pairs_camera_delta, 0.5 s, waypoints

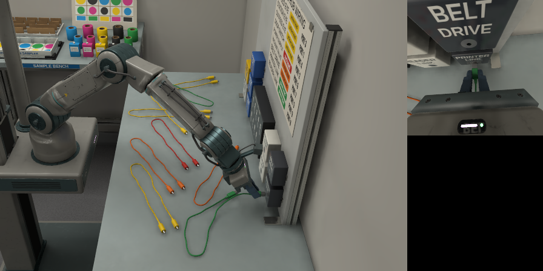R 152 167 1325, 53 66 53, 5 60 -80, 13. Base. Camera 968, 4 -81 -59

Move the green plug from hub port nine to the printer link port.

position x=+11 y=+0 z=+1 rotation rx=+0.0 ry=+0.1 rz=+0.0 grip=-13 | base forward=+0 left=+0 turn_left=+0.0
